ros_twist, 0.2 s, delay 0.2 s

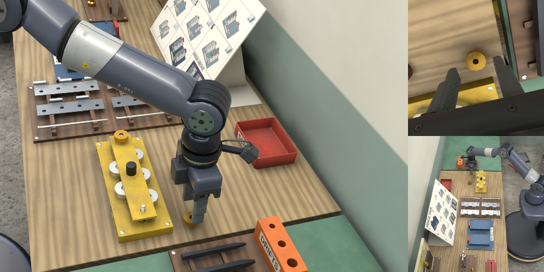R 603 -314 48, -1 0 -100, 0 -100 0, 46. Base. Camera 367 -879 719, 30 71 -64, 95 -31 10

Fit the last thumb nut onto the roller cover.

twist: {linear: {x: 0.000, y: 0.001, z: -0.067}, angular: {x: 0.00, y: 0.00, z: 0.00}}
gripper: {position: 0.046}
cmd_vel: {linear: {x: 0.000, y: 0.000}, angular: {z: 0.00}}
